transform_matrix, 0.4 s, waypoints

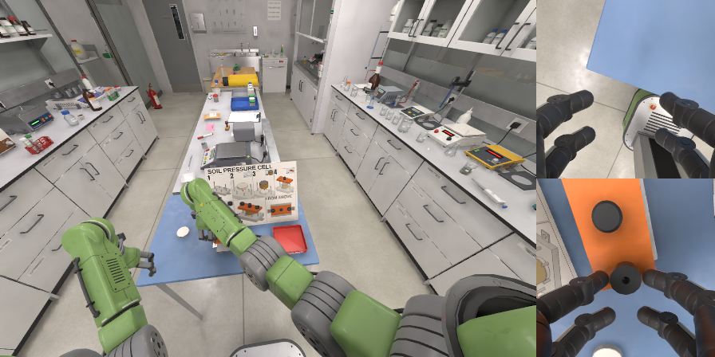R 535 173 97, 0 0 -100, -97 23 0, 28, tips 18 -22 146, 18 23 147, -18 18 145, -18 -17 145. L 399 408 108, 0 0 -100, 33 -94 0, 56, tips 18 37 147, 18 -36 146, -18 -36 146, -18 36 146. Base. Camera 116 -7 775, 73 -9 -68, -12 -99 0
right matrix: -0.227 -0.974 -0.003 0.535 -0.974 0.227 -0.001 0.173 0.001 0.003 -1.000 0.097; gripper: 0.028; thumb: 0.018 -0.022 0.146; index: 0.018 0.023 0.147; middle: -0.018 0.018 0.145; ring: -0.018 -0.017 0.145
left matrix: 0.944 0.329 -0.003 0.399 0.329 -0.944 -0.004 0.408 -0.004 0.003 -1.000 0.108; gripper: 0.056; thumb: 0.018 0.037 0.147; index: 0.018 -0.036 0.146; middle: -0.018 -0.036 0.146; ring: -0.018 0.036 0.146
base: 0.000 0.000 0.000

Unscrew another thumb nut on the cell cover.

right matrix: -0.925 -0.381 0.000 0.547 -0.381 0.925 -0.003 0.163 0.001 -0.003 -1.000 0.097; gripper: 0.029; thumb: 0.018 -0.022 0.147; index: 0.018 0.022 0.147; middle: -0.018 0.022 0.146; ring: -0.018 -0.021 0.146
left matrix: 0.944 0.329 -0.004 0.399 0.329 -0.944 -0.005 0.407 -0.005 0.003 -1.000 0.109; gripper: 0.057; thumb: 0.018 0.036 0.146
